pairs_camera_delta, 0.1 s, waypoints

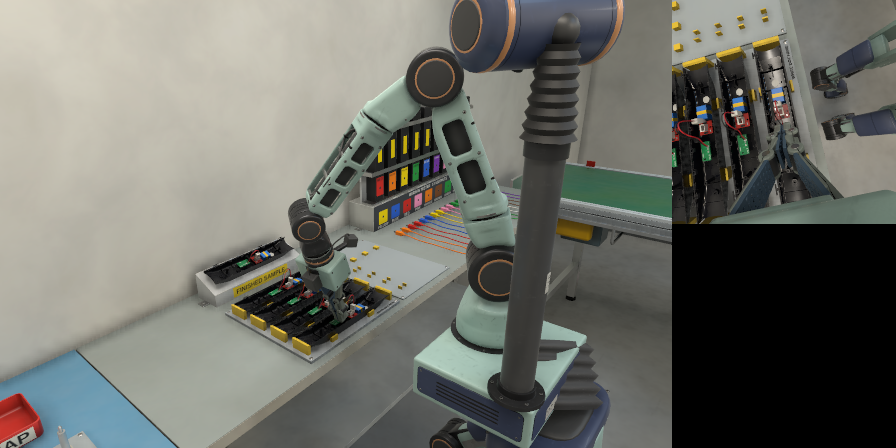R 9 203 1123, 24 75 62, 77 24 -59, 0. Base. Camera 1448, -3 -93 -37

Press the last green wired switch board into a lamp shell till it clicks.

position x=+1 y=+7 z=+3 rotation rx=-0.1 ry=+0.0 rz=+0.0 grip=+1 | base forward=+0 left=+0 turn_left=+0.0
